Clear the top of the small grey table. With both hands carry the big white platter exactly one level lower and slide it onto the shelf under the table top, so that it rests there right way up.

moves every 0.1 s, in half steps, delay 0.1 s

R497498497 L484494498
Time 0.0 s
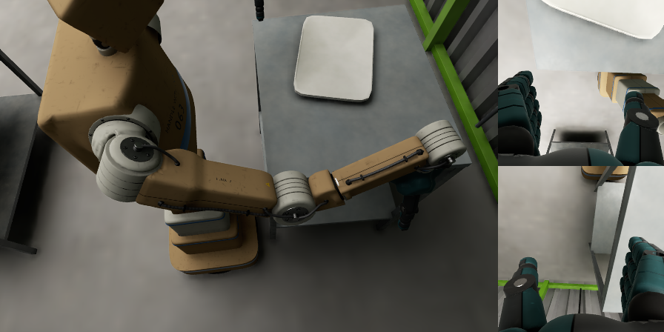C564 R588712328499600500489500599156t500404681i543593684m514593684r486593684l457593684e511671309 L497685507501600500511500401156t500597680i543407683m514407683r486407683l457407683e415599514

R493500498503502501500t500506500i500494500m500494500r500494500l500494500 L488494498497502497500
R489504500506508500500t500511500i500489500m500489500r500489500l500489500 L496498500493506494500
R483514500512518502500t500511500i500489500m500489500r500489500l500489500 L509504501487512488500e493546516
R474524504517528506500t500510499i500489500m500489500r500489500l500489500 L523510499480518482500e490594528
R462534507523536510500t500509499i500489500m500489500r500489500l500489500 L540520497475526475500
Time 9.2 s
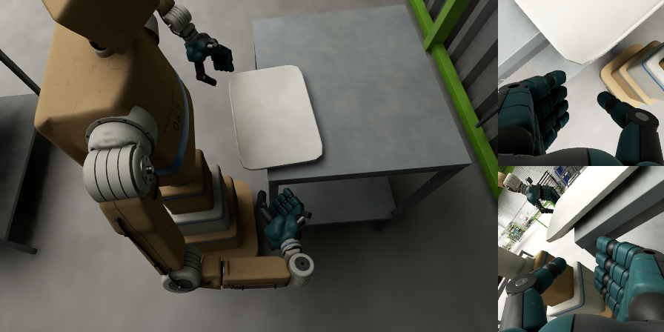C564 R503754339474530592574567499052t500460680i543537683m514537683r486537683l457537683e441713277 L452747478537592488448510415053t500543680i543464683m514464683r486464683l457464683e374628510

R478504500506510519500 L460532595518484523500t500497500i500499500m500499500r500499500l500499500
R479502502505510517500 L463530596515480522500
R477504501503510518500 L464528598513476521500
R478502500506510519500 L463526596511474522500
R480502499506510519500 L459528598509468522500
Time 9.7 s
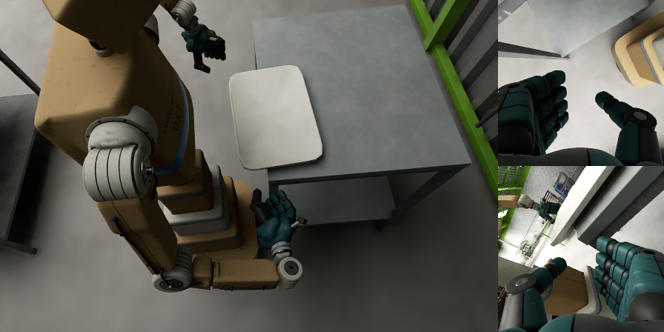C564 R497755340478523595561579495052t500460680i543537683m514537683r486537683l457537683e434713278 L442756505518598505461512409051t500540680i543463684m514463684r486463684l457463684e376629511

R481502501506510519500 L456532590503464523500
R481502501504510520500 L451538577492458523500
R481504501504510520500 L450542559484452524500
R481502501505508517500 L459542527474454521500
R480502499506508519500 L471540497465458516500
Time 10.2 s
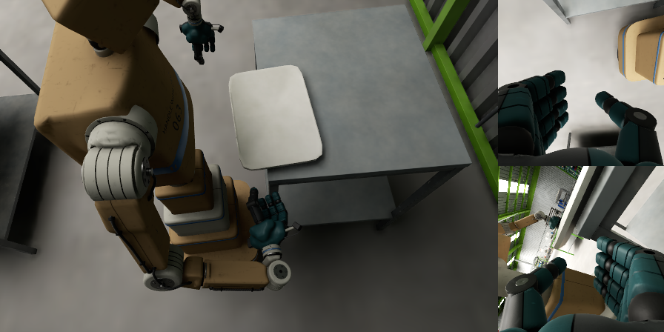C564 R493756341484515597545589493052t500460680i543537683m514537683r486537683l457537683e428714278 L430767526494600500496499400051t500540680i543463684m514463684r486463684l457463684e374644509

R482502498506510519500 L486536469459462510500
R485504500506510519500 L502530450454464503500
R485504500506510519500 L518524437450470498500
R485502500506508519500 L530516428448474495500
R483502500506508519500 L543506423448476488500
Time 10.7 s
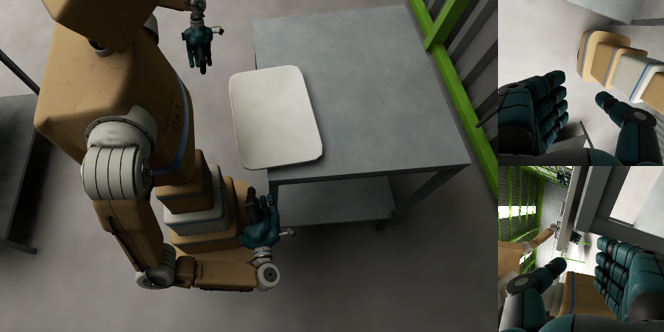C564 R489757341490508599527596494052t500460680i543537683m514537683r486537683l457537683e423714279 L430776515496590456528458413051t500540680i543463684m514463684r486463684l457463684e378666504

R483500500506508519500 L549496423447478485500
R485502500505508517500 L556488424447482480500
R487502499504508516500 L561480426450484477500
R489502500503506514500 L566472429451484474500
R491500499504506511500 L566466433450484472500
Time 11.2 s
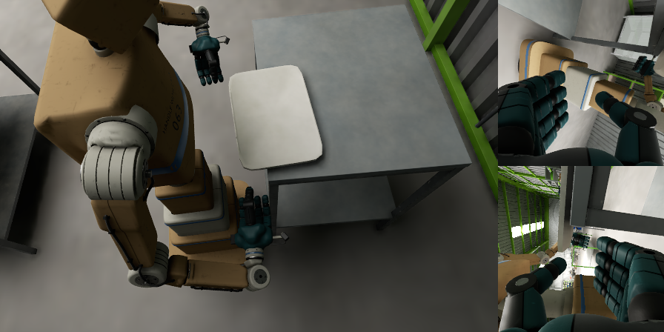C564 R485758342497503600510599497052t500460680i543537683m514537683r486537683l457537683e418714281 L445774494520557420530419450051t500540680i543463684m514463684r486463684l457463684e388684497

R491500499504506511500 L566460439451484468500
R490500497504504509500 L565456446454484466500
R493498498503502507500 L557458454460486469500
R495498498502502506500 L544462463468488474500
L531472475477490481500
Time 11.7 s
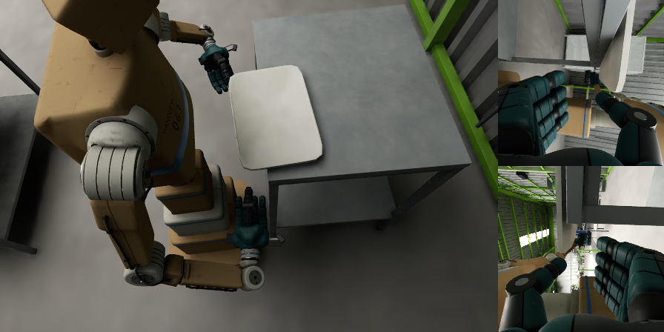C564 R484758342500500600501600500052t500460680i543537683m514537683r486537683l457537683e415714282 L462763480542512410508401491051t500540680i543463684m514463684r486463684l457463684e402697489

R496498500 L516480485487494488500
R497498499500500500500 L506490493
L501494497499500498500
hold
hold
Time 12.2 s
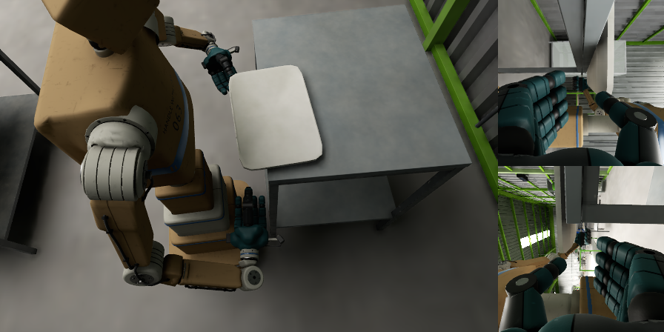C564 R483758342501500600500600500052t500460680i543537683m514537683r486537683l457537683e414714282 L466760477546500411500400499051t500540680i543463684m514463684r486463684l457463684e407700486

hold
hold
R497498499 L497496497
L496494495
hold
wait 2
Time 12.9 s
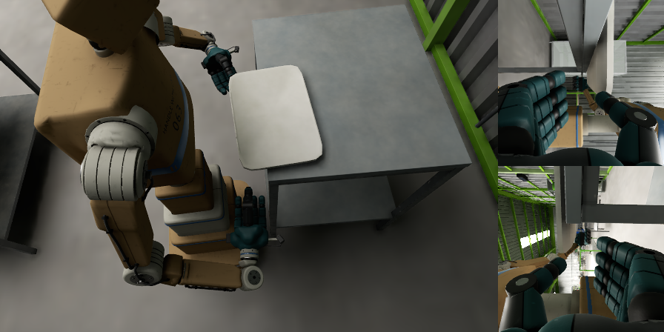C564 R483758342501500600501600500052t500460680i543537683m514537683r486537683l457537683e414714282 L465759477546501411500400499051t500540680i543463684m514463684r486463684l457463684e405700486

hold
R499488498e500488500 L499486498e506490500
R499470498e500472500 L497470497e506472500
R499456496e500458500 L497454497e502460499
R497452497e498454501 L497450497e498454501
R497454499e498456501 L499452498e503456501
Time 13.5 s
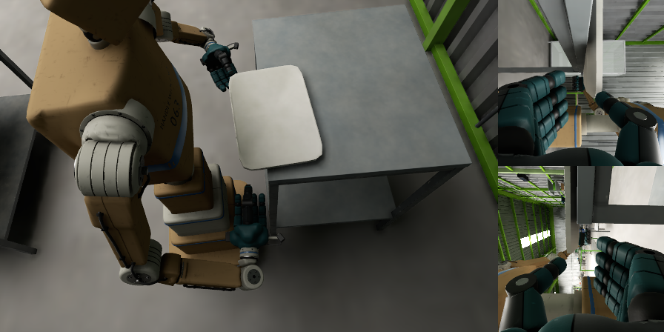C564 R483752342501500600501600500052t500460680i543537683m514537683r486537683l457537683e414709282 L465753477546501411500400499051t500540680i543463684m514463684r486463684l457463684e405695486

R499464498e503464503 L499464498e511464500
R499482498e503480501 L499480496e510482498
hold
hold
hold
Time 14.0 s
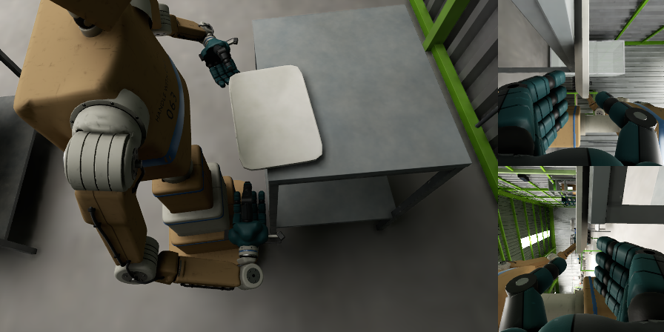C564 R483746342501500600500600500052t500460680i543537683m514537683r486537683l457537683e414701282 L466747477546501411500400499051t500540680i543463684m514463684r486463684l457463684e406687486

hold
R498498505t500502500i500498500m500498500r500498500l500498500 L502496493t500498500i500502500m500502500r500502500l500502500
R498498516t500503499i500499500m500499500r500499500l500499500 L506496483i500501500m500501500r500501500l500501500
R499500535t500509498i500497500m500497500r500497500l500497500 L514496471t500492498i500503499m500503499r500503499l500503499
R501500551t500502499i500500501m500500501r500500501l500500501 L521496460t500498500i500501500m500501500r500501500l500501500
